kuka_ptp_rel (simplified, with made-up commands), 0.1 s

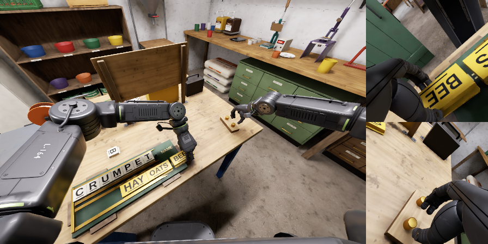R joints 103 60 -121 95 80 -34 23, 582 -302 77, 0 0 -100, 95 32 0, 32, tips 13 17 104, 20 61 105, 5 61 106, -9 34 56, -18 32 50. L joints 87 17 -104 87 126 -71 -91, 405 -21 46, 0 0 -100, 86 50 0, 38, tips 12 -12 104, 19 -63 105, 5 -63 105, -8 -35 48, -18 -35 43. Torso joints 688. Base. Camera 135 -4 539, 69 -2 -72, -3 -100 0

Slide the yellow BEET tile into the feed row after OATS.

R: GRIP(31.6)
L: PTP_REL {A1 -0.09, A2 1.59, A3 -0.27, A4 1.98, A5 -0.59, A6 0.52, A7 0.24}
L: GRIP(23.2)
